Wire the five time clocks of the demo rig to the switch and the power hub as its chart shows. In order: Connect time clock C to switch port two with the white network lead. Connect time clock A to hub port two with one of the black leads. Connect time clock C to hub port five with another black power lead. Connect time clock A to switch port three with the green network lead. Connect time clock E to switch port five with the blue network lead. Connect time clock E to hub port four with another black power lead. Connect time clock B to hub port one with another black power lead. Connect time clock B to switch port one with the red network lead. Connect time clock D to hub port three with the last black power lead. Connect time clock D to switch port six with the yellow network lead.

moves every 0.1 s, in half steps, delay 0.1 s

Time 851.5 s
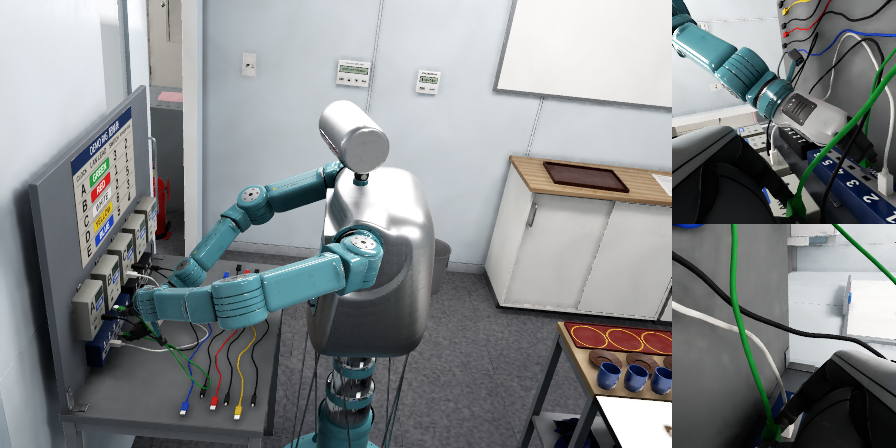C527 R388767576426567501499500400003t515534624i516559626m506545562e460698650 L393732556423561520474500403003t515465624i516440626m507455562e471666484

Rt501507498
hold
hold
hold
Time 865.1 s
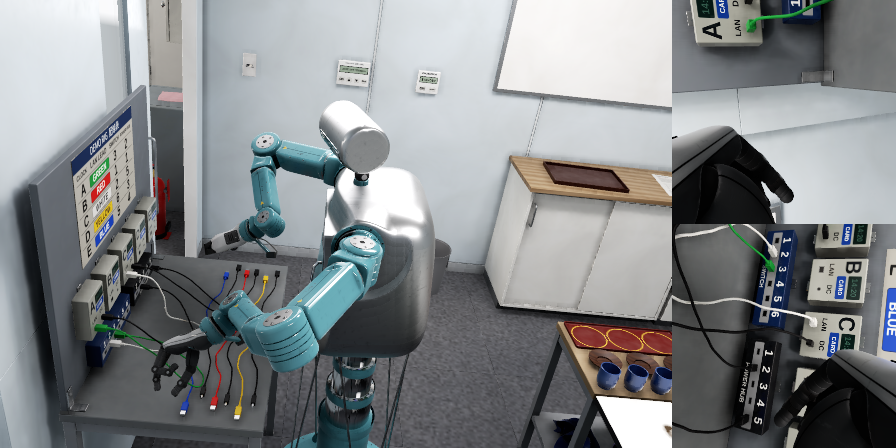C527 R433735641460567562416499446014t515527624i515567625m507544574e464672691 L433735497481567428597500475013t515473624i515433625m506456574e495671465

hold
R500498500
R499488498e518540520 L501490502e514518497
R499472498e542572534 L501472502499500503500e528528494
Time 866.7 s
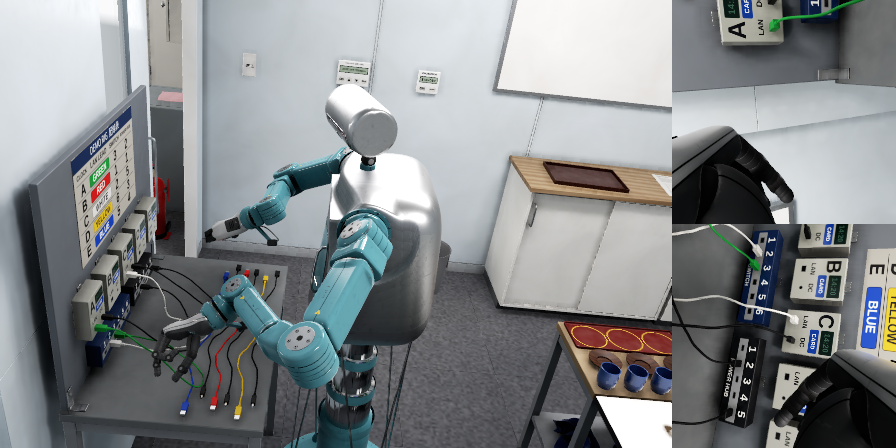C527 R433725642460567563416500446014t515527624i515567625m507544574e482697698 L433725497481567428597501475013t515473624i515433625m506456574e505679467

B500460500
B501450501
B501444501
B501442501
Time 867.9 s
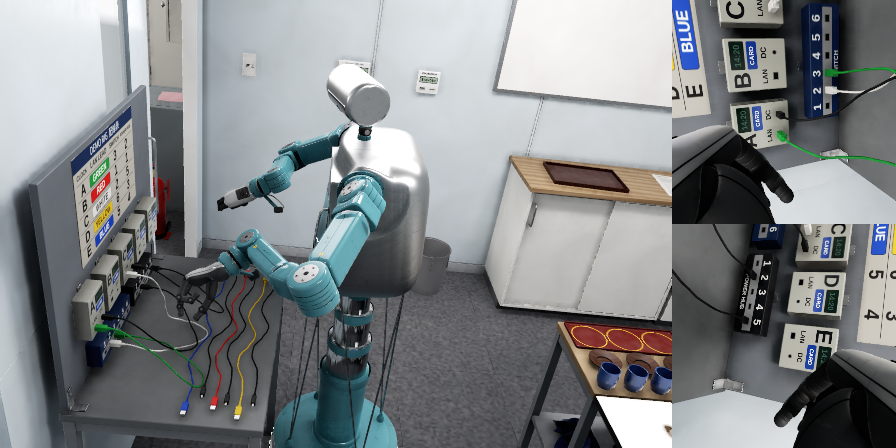C527 R432725694459567562416499446014t515527624i515567625m507544574e482697748 L433725549481566428597501475013t515473624i515433625m506456574e505679517

R484528454500518500500 L494546476500496500500
R479552452500528500500 L488564466500488500500
R476572456500534500500 L485578451500482500500
R481590465500536500500 L488588449502478499500
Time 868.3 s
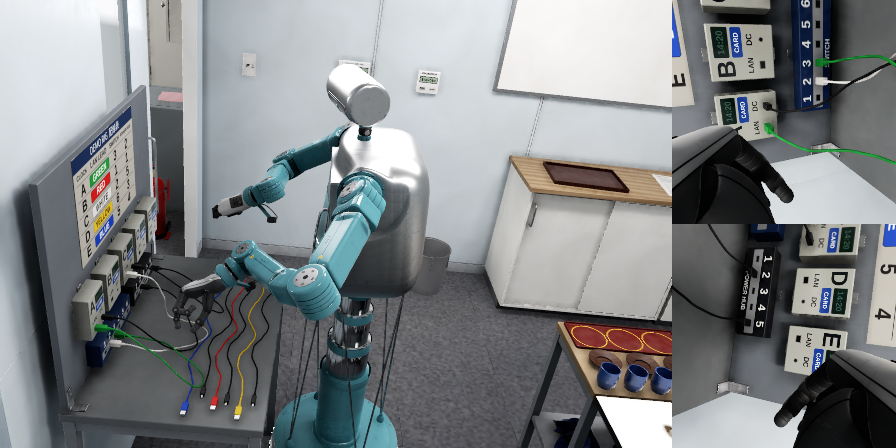C527 R430731686467567567410500456014t515527624i515567625m507544574e478702736 L431733544484567427598501480013t515473624i515433625m506456574e506681517

R489600476500536500500e508540423 L495590457502478499500
R507604483500536500500e515538428 L505590468500478500500
R520600482500532500500e523538433 L512588473500478500500
R529586482500526500500 L515580478500482500500
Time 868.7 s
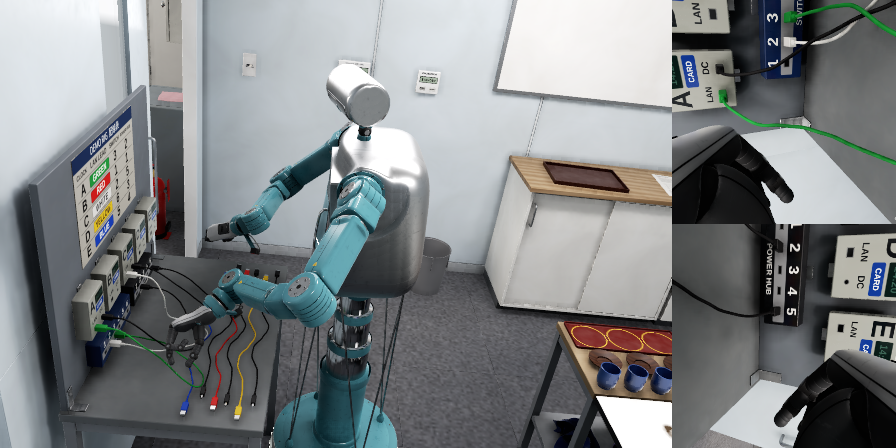C527 R428751681487567573402500483014t515527624i515567625m507544574e479711719 L431752534497567426600500496013t515473624i515433625m506456574e504689522

R532570483498520501500 L514568483500486500500
R523554483498512501500 L510554492500490500500
R514540483 L503540496
R505522488 L499522498
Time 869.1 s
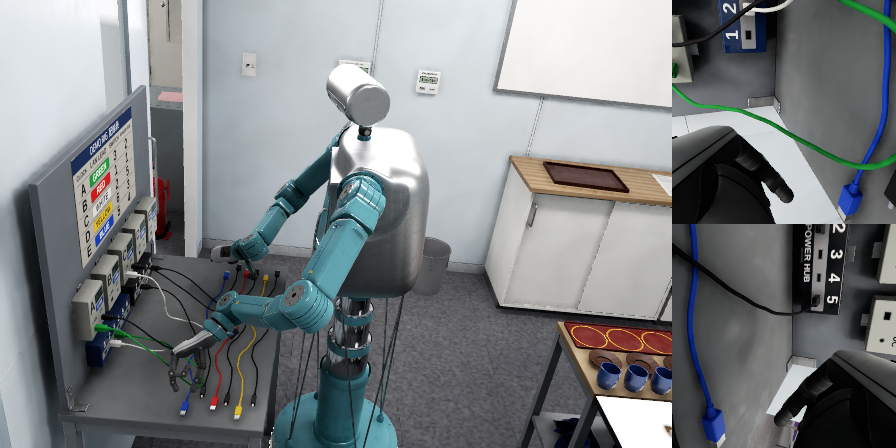C527 R434767677499567575400500498014t515527624i515567625m507544574e484717708 L434768530506567426600500508013t515473624i515433625m506456574e503697526

hold
hold
hold
R499522507500504500500 L505520502500508500500
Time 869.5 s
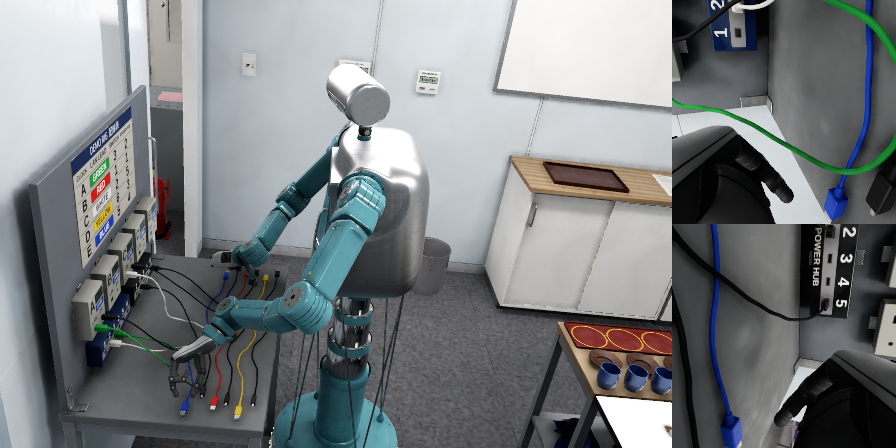C527 R435770675499567574400500498014t515527624i515567625m507544574e485718706 L434770530506567426600500508013t515473624i515433625m506456574e502698527

R499544510500508500500 L508538502500516500500e506502499
R499546507 L507542501500512500500
R499536503 L502532499
R500524500 L501524502
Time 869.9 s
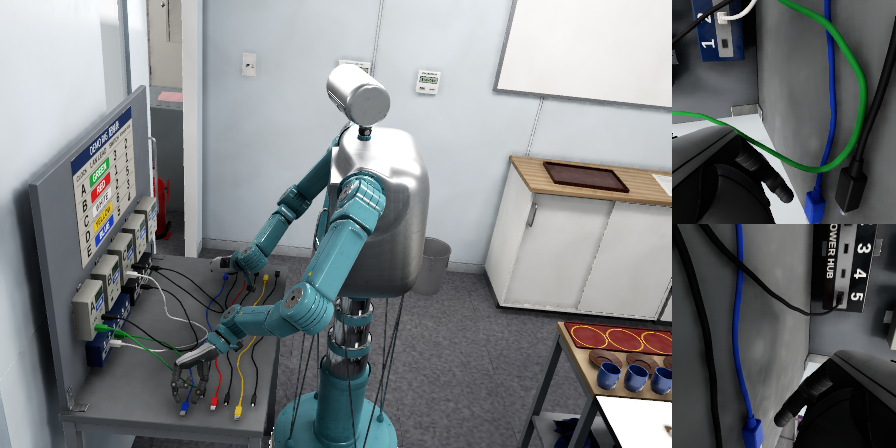C527 R435777677502567575400500502014t515527624i515567625m507544574e487719703 L435776530501567426600500501013t515473624i515433625m506456574e503699528

R500514500 L501516502
R500508500 L500508500
hold
hold
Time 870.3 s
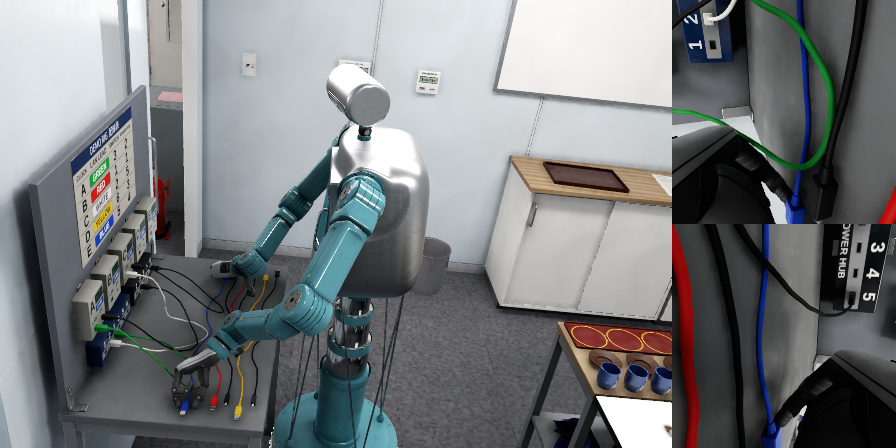C527 R435780677501567575400500502014t515527624i515567625m507544574e488720702 L435780531501567426600500501013t515473624i515433625m506456574e503701530

Rt501506499i501494499m500500499
Rt502512497i502489497m500500497 L500500500t500498500i500502500
Rt502516496i502485496 Lt500496500i500504500
Ri502488497m500500497 L500502500t500496500i500504500
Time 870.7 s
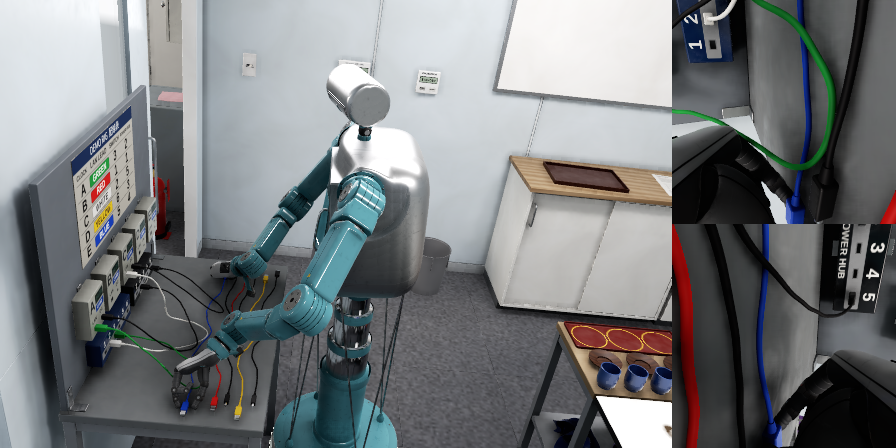C527 R435780677501567574400500502003t516534622i516560624m507544572e488720702 L435780531501567426600500501011t515471624i515435625m506456574e503701530

Rt501510497i502489497m500500497 Lt500496500i500504500
Rt501510497m500500497 Lt500496500i500504500
Rt501511497i501488496m500500497 Lt500496500i500505500
Rm500500497 Lt500496500i500505500
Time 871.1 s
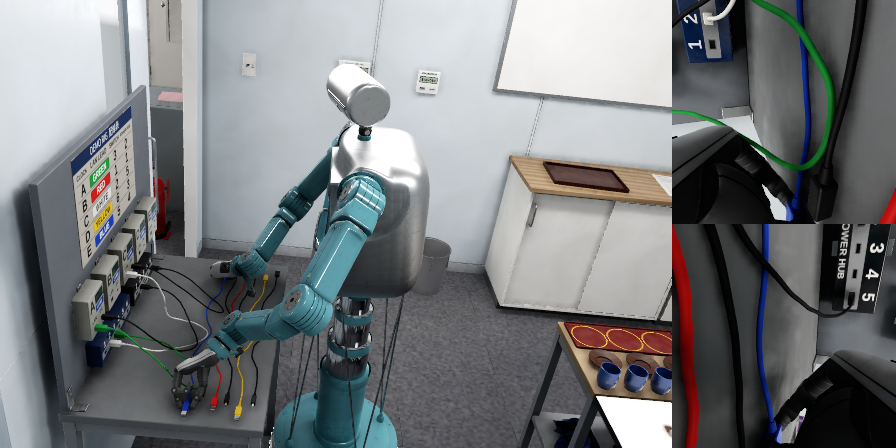C527 R435780677501567574400500502002t515535623i516560624m507544569e488720702 L435780531501567426600500501005t515467624i515438626m506456574e503701530

Rt501512497i502488496m500500497 Lt500501500i500502500
Rt501511497i502489497m500500497 Lt501493498i501508497m500500499
Rt501512496i502488496m500500497 Lt502486496i503515495m500500497
Rm500501498 Lt502484495i503516494
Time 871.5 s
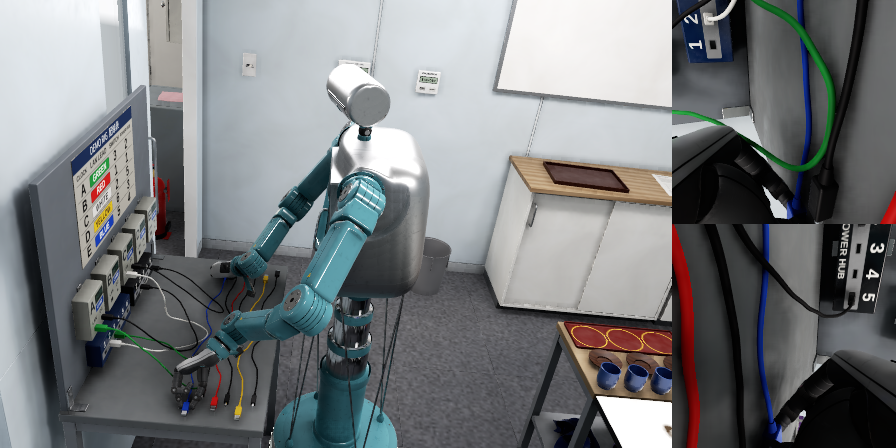C527 R435780677501567574400500502002t515535623i516559624m507544565e488720702 L435780531500567426600500501003t515466624i516441625m506456574e503701530

R501504502t501514496i502486495 Lt501486496i502514496m500500497
Rt502513496 Lt501485495i502515495m500500497
Lt502484495i503517494m500500497
Lt502482494i503518493m500500497
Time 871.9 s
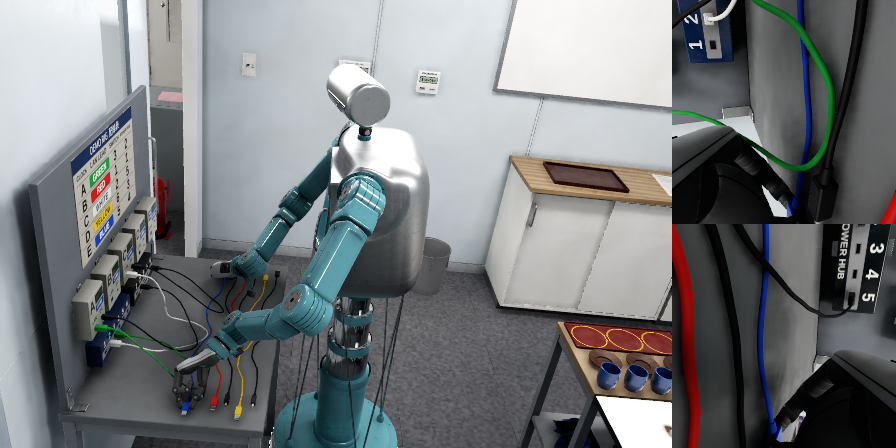C527 R435780677501567574400500502002t515535623i516559624m507545563e488720702 L435780531500567426600500501002t515465624i516441626m506456569e503701530

Lm500500497
Lm500500497
hold
R501502502 L500500500m500500497
R501494502 L500494500
R501484502 L500484500
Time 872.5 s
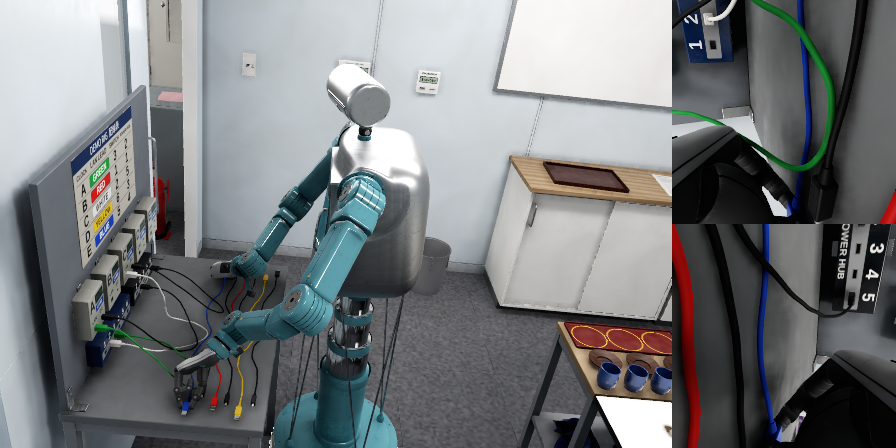C527 R435780677501567574400500502002t515535623i516559624m507545563e488720702 L435780531500567426600500501002t515465624i516441626m507456565e503701530

R498472501t501511497i502489497 L499470498t501488496i502513495m500499498
R500466500t500506498i501494498m500501499 L500464500t501492498i501509498
R499476498t501504499i501495499 L500476500
hold
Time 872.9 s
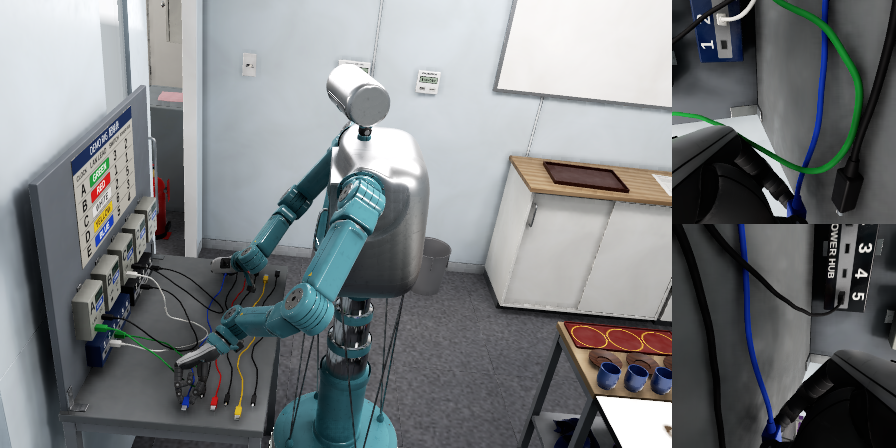C527 R435775677501567574400500502003t515534624i516560625m507545563e487719705 L435774531500567426600500501003t515466624i516441626m507455563e504698527

hold
Rt500506498i501494498
R500496500 L503496501
R503480496500496500500e491494512 L513480500
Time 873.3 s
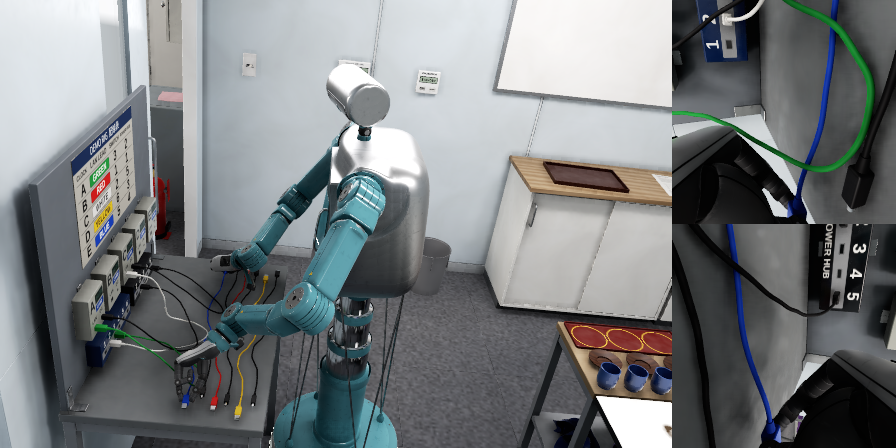C527 R435774677501567574400500502004t516534624i516560625m507546562e486719704 L435774531501567426600500501003t515466625i516441626m507455562e504698527

R508460493500492500500e486492521 L530460500
R514442492500488500500e489490529 L546444500
R521432493500486500500e490490531 L556434499t501490497i502510496
R529436498500484500500t501508498i501492498e499498532 L559436500500500500500t501488497i502512496
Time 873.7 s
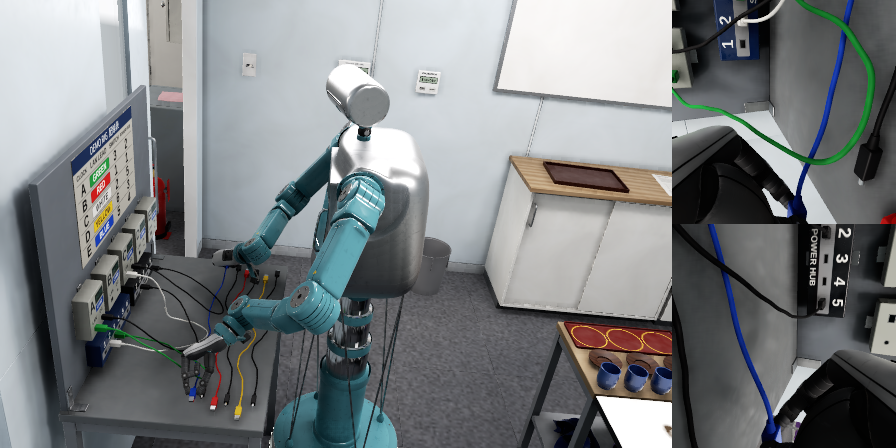C527 R436766675497567574400500496004t515534623i516560625m507546562e484718708 L441766531500567426600500501003t515466625i516441626m507455562e507693522

R535446501502484499500t501509498i501490497e535524526 L560446501t501487496i502513495
R537456505502488499500t501511497i501489496e558538518 L554456502t502485495i502515495
R534466509503490501500t501513496i502487495e557534512 L546466500t502483494i503516494
R520482507t501514495i502486495e533520507 L525482500t502482494i503518493
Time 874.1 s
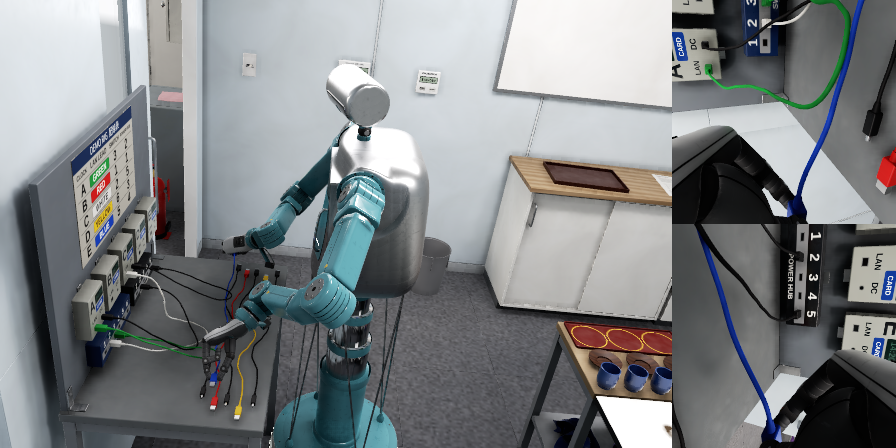C527 R443754675489568573401500485003t515534624i516559625m507546562e490721714 L453754531500567426600500500003t515466625i516441626m507455562e515683516

Rt501515495i502485495 L507494501t502485495i503516494
R500500500500500500500t501513496i502488496 Lt501490497i502511496
R499500498500500500500t501507498i501493498 Lt501492498i501509497
Rt501505499i501494498 Li501509497
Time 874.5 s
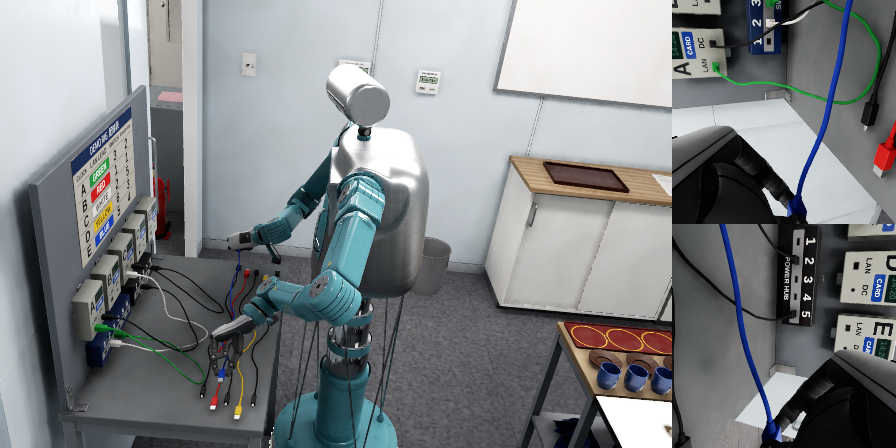C527 R445752676487567573402500482003t515535624i516559625m507546562e494724715 L456752531500567426600500500002t515466624i516441626m507455562e516681515

hold
hold
Rt500507498
hold
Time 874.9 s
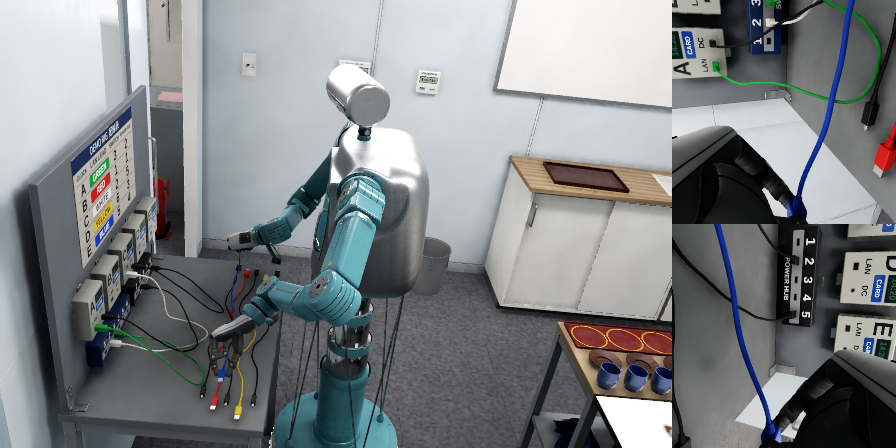C527 R445752676487567573402500482004t515533624i516559625m507546562e494724715 L456752531500567426600500501003t515466625i516441626m507455562e516681515

hold
hold
hold
R474492494 L484486513
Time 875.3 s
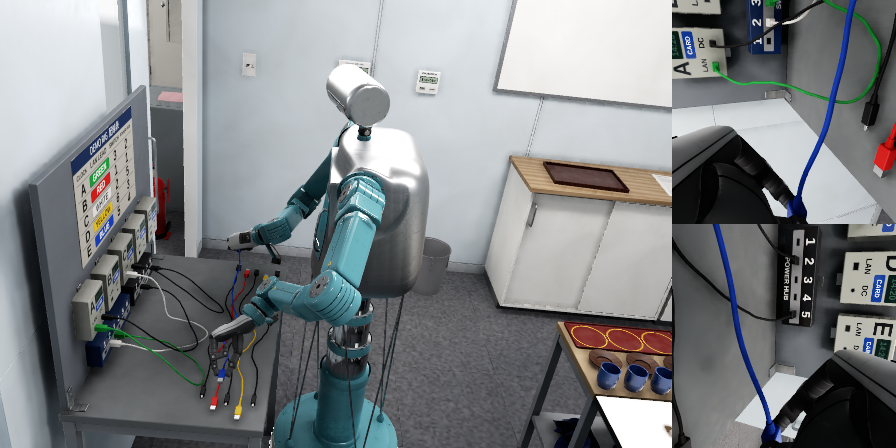C527 R445752676487567573402500482004t515534624i516559625m507546562e494724715 L456752531500567426600500501003t515466625i516441626m507455562e516681515

R447484486 L464470531500502500500
R426468481 L446460548500506500500
R417456477500498500500 L437458555500514500500
R421460468500484500500t501508498i501492498 L433462562500524500500
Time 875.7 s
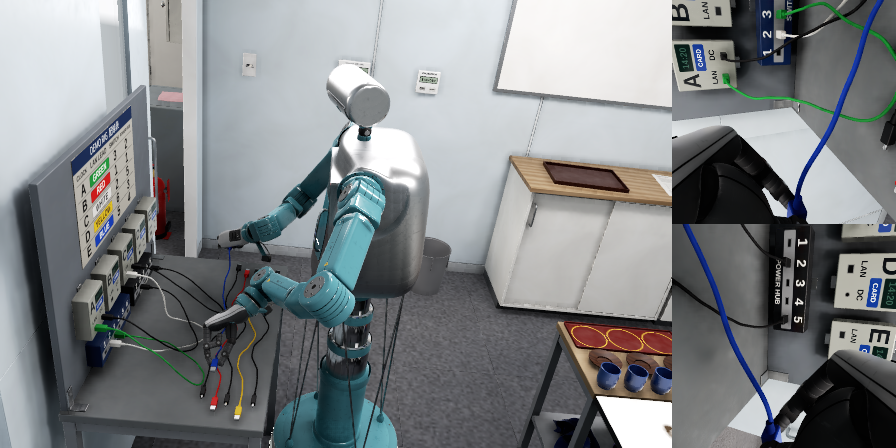C527 R436748674487567573402500482004t515534624i516559625m507546562e489721711 L450747537499567426600500499003t515466625i516441626m507455562e512684517

R433474457498470501500t501507498i501493498 L434470566500534500500e463506516
R444480451498464501500t501509497i501492497 L437472569500538500500
R446482447500462500500t501510497i502490497 L438472570500538500500
R449482444500460500500t501512496i502488496 L441474571500536500500t501490497i501508497
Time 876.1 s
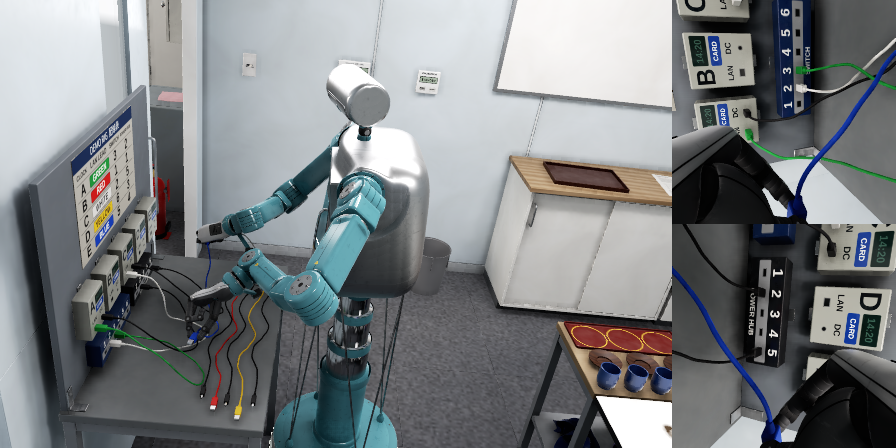C527 R419741664472567569407500463003t515534624i516560625m507546562e480714706 L433739553480567428596500473003t515466625i516441626m507455562e502687521

R453482444498460501500t501513495i502487495e472474499 L444474572501538502500
R458482443498460501500t502515495i502485494 L445474574501538502500
R459482442498460501500 L447476574500538500500i502510497
R465482440499460498500 L448478576500538500500i501509498
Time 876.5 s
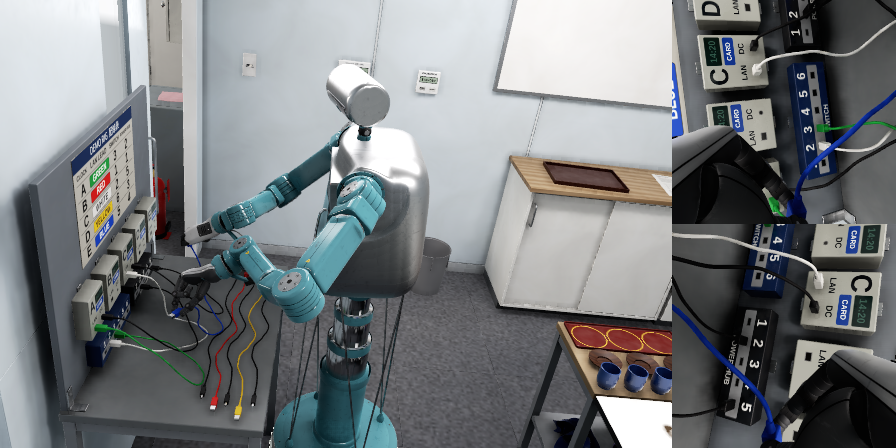C527 R409738653456566560419500441003t515535624i516559625m507546562e476710705 L422734567463567435587500451003t515466625i516440626m507455562e497688524

R467482440499460498500 L449482574502538499500i502510497
R472482440498460501500 L450488571503538501500t502489496i502512496e466494521
R475482441498460501500 L451496565501538502500t502487496i502514496e468492520
R479482441500462500500 L455508559500538500500t502485495i502514495
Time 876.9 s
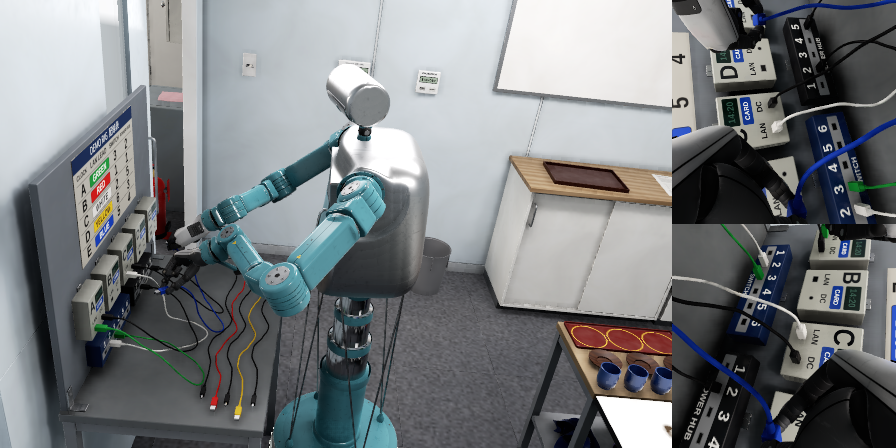C527 R401734639441567545439500421003t515535624i516559625m507546562e472705703 L410730583447567448570500429003t515466624i516441626m507455562e489688529

R483482443500462500500 L457520551500534500500t502483494i502516494
R485482444498462501500 L468548529503522501500t502482494i503518493
R488480445497462499500 L479578512
R493482445499460498500 L484592500500504500500
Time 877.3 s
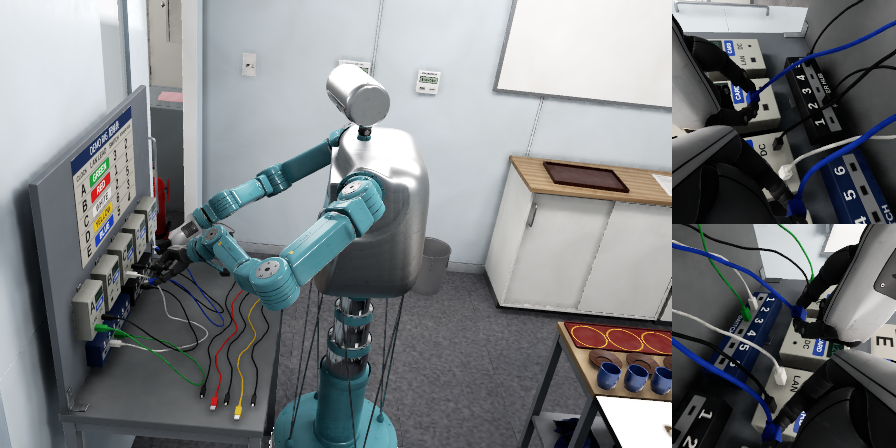C527 R396729625430567525467500406003t515535624i516559625m507546562e467698700 L400737594436567462552500415002t515465624i516441626m507455562e484691535

R496482447500460500500 L485590497500506500500
R498482451500462500500 L485580497500516500500
R501484452500462500500 L485568497500526500500
R505484454500462500500e479452491 L484552495500532500500
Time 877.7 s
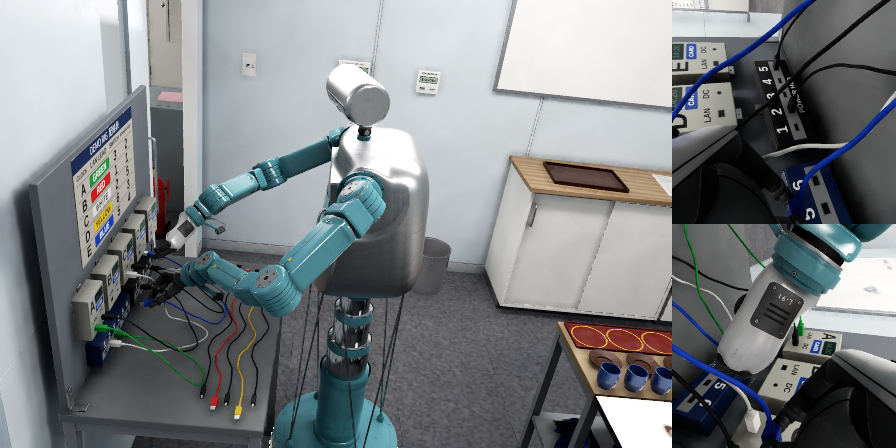C527 R395726614426567507492500400003t515535624i516559625m507546562e465693698 L397753594434567465547500412002t515465624i516441626m507455562e485696539

R506486458499462498500e476440490 L482542496500536500500
R508486461499462498500e477434487 L479532495500538500500
R504486466499464498500e487450480 L477526495502540499500t502484495i503516494
R489484476499472498500e495472471 L474520494502538499500t502482494i503518493
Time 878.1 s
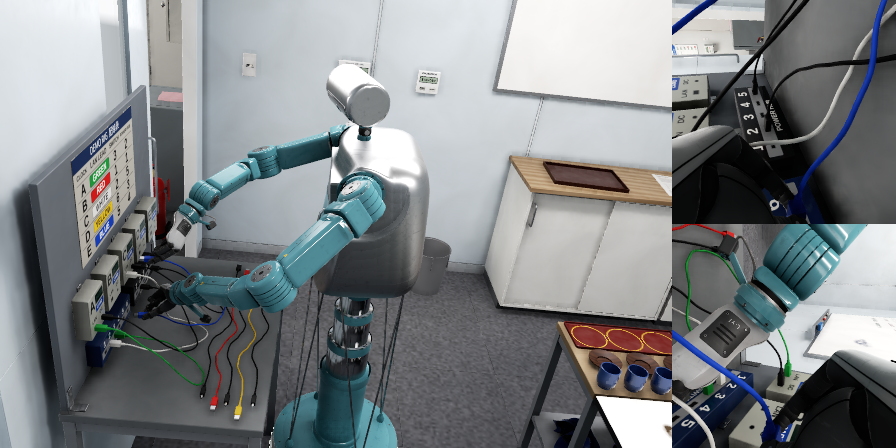C527 R397723604427567486520500402003t515535624i516559625m507546562e460681696 L393763594427567483523500403002t515465624i516441626m507455562e481694541

R477484483500482500500t502513496i502488496e503488464 L477512495500534500500
R484490491500492500500t501507498i501493498e504496475 L486506496500520500500t502485495i503516494
Ri501494498 Lt502490497i502511496
Rt501506498i501494498 Lt501491498i501509497
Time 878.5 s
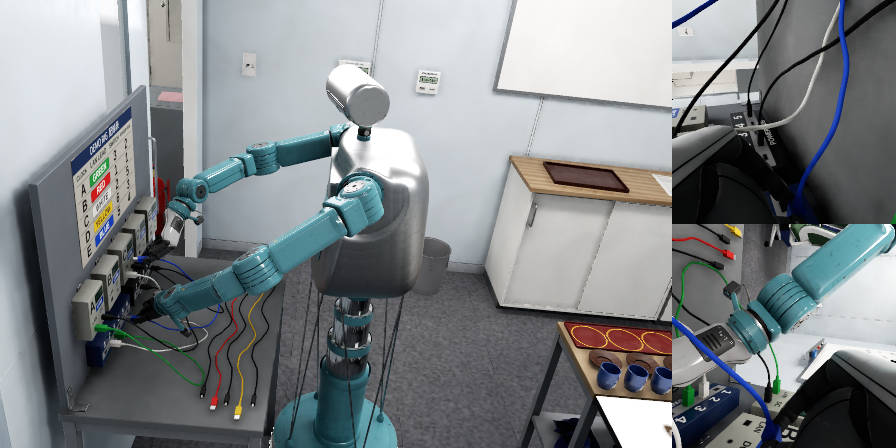C527 R393720599430567475533500406003t515534624i516559625m507546562e460677690 L388766594425567500500500400002t515465624i516441626m507455562e473688546

Li501509497
hold
hold
R500500500 L495500503502502499500
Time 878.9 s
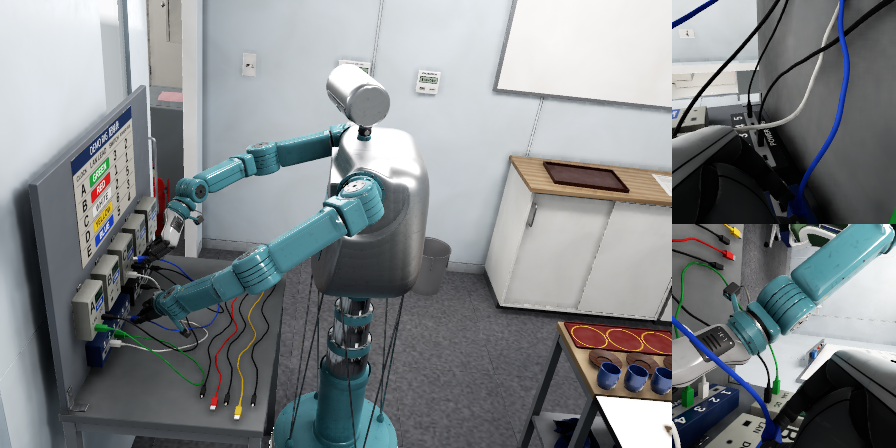C527 R393720599430567475533500406004t515534624i516560625m507546562e460677690 L388766594425567500500500400003t515466625i516441626m507455562e473688546

L492502502504502498500
L492502502
L493502499
R500500500 L493502499499502498500
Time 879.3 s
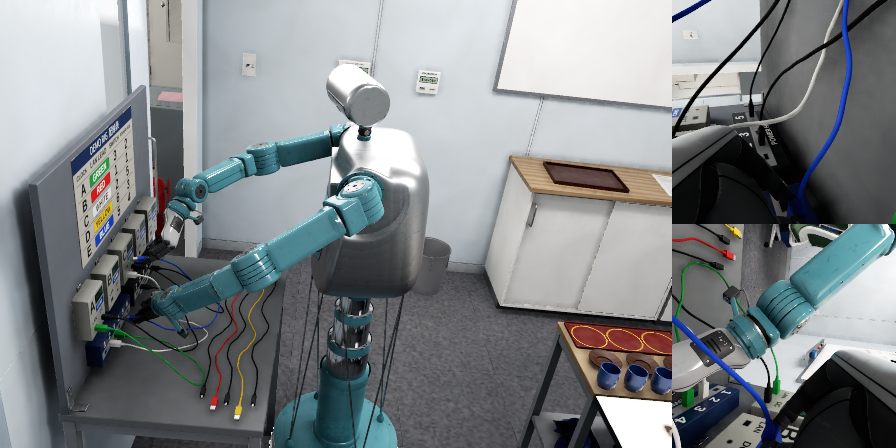C527 R393720599430567475533500406004t515534624i516560625m507546562e460677690 L387767594426567502499502400003t515466625i516441626m507455562e472688548

L493500499
L493500499500504500500
L495500498
L496500500
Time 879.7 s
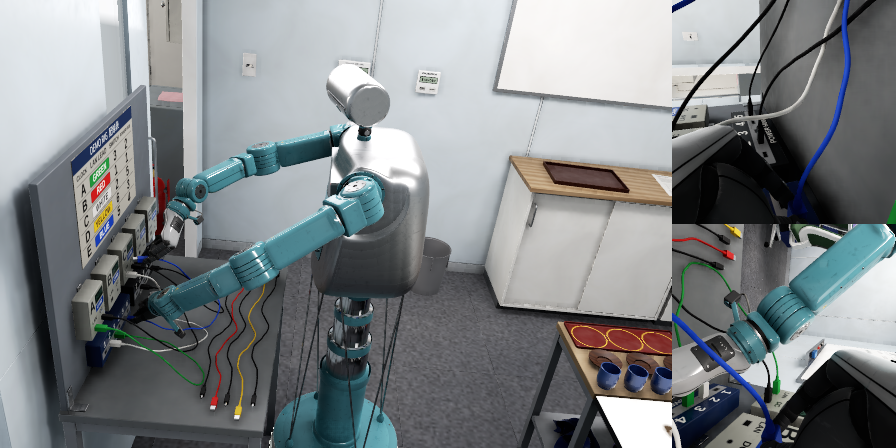C527 R393720599430567475533500406004t515534624i516560625m507546562e460678689 L385767594427568503497502400003t515466625i516441626m507455562e470688550

Lt501488496i502510497
Lt501487496i502512496
Lt501485495i502514495
Lt501484494i502516494
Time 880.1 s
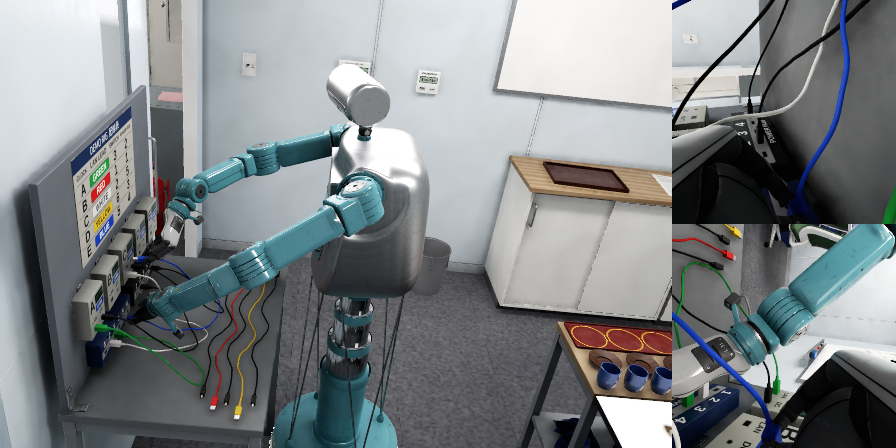C527 R393720599430567475533500406004t515534624i516560625m507546562e460678689 L385767594427568504497502400003t515466625i516441626m507455562e470688551

L498498501500502500500t502478492i504521492m500500501
L494500501498506501500t504467484i507533483
L489500501494508501500t505461479i507538477
L487500500494508501500
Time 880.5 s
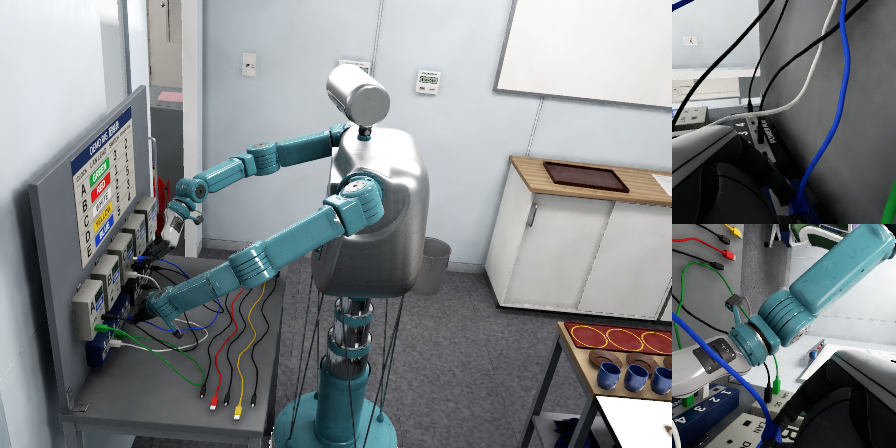C527 R393720599430567475533500406004t515534624i516560625m507546562e460678689 L385767594426568505495501400002t516465624i519442626m507455563e470688552

L481498499t504461479
L483500498i508538477
L484498495
L482496496
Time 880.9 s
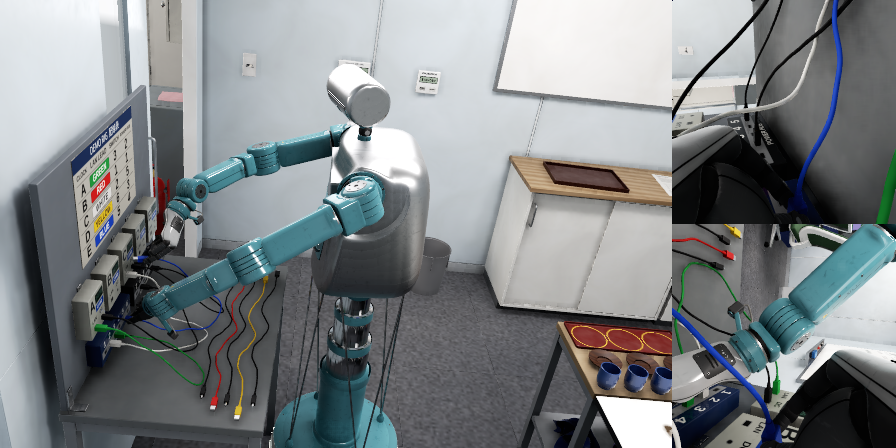C527 R394720599430567475533500406004t515534624i516560625m507546562e460678689 L383767594427568506491499400001t517464624i516442626m507455563e468688555

L482496496
L481498499
L487502500498500501500
L486502499
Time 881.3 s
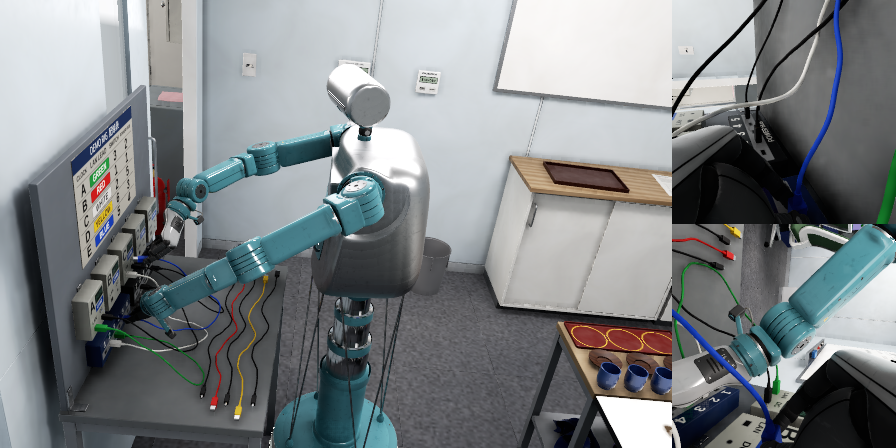C527 R394720599430567475533500406004t515534624i516560625m507546562e460678689 L382767594427568506491499400001t517464624i516442626m507455563e467688556

L485502497
hold
L486500496
L492500498501494502500
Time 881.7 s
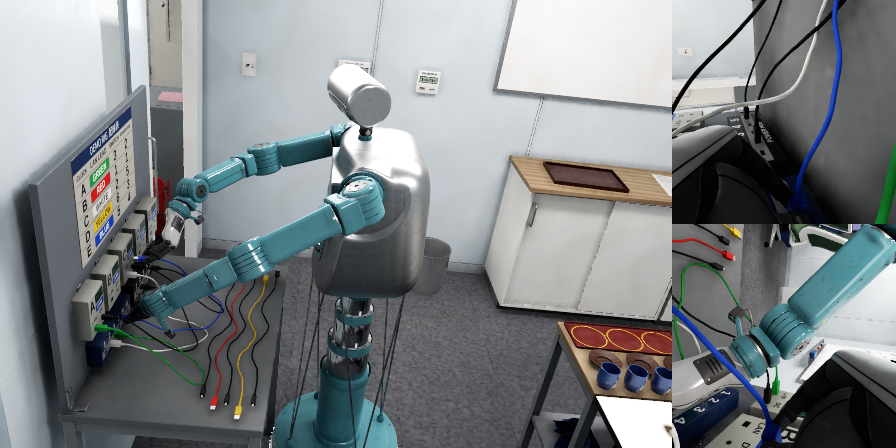C527 R394720599430567475533500406004t515534624i516560625m507546562e460678689 L382767594427568506490498401001t517464624i516442626m507455563e467688557

L496500502503492501500
L496500502503490501500
L496500502503492501500
L496500502503494501500
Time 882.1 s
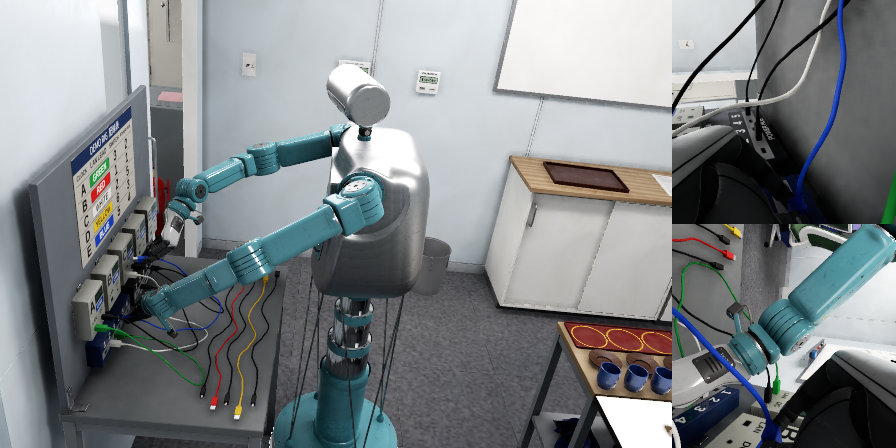C527 R393720599430567475533500406004t515534624i516560625m507546562e460678690 L382767594427568504494500400001t517465624i516442626m507455563e468688555

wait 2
Lt503471487i505528486
Lt501491497i501509497
Lt500501500i500499500
Lt500501500i500499500
